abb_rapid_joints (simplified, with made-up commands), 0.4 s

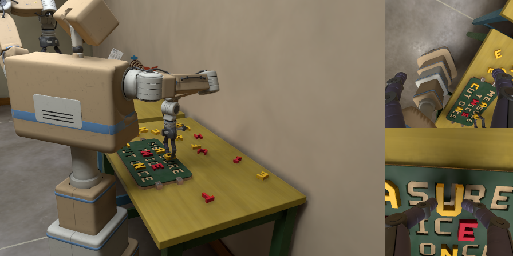R joints 88 34 -113 112 -68 -11 -60, 328 -246 39, 0 -1 -100, -70 -71 0, 34, tips 0 -25 146, 0 26 146. L joints 165 36 -146 102 -84 51 -69, 322 385 402, 0 0 -100, 95 -31 0, 126, tips 0 75 146, 0 -74 147. Torso joints 588. Base. Camera -952 -720 701, 90 26 -36, 29 -95 5
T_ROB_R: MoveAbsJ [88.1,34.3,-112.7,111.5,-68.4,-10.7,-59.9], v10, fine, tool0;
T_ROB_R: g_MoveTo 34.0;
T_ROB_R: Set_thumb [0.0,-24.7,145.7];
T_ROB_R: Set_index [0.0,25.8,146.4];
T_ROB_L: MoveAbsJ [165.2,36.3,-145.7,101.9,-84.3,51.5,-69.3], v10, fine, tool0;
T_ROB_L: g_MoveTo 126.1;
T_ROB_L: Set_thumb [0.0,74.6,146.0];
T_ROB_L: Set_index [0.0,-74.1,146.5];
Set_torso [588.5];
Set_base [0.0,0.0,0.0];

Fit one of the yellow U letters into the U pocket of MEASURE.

T_ROB_R: MoveAbsJ [86.3,32.6,-112.8,110.0,-67.4,-12.1,-58.8], v40, fine, tool0;
T_ROB_R: g_MoveTo 19.1;
T_ROB_R: Set_thumb [0.0,-11.2,141.7];
T_ROB_R: Set_index [0.0,5.8,140.4];
T_ROB_L: MoveAbsJ [165.2,36.4,-145.7,101.9,-84.3,51.5,-69.3], v10, fine, tool0;
Set_base [0.0,-0.2,0.0];
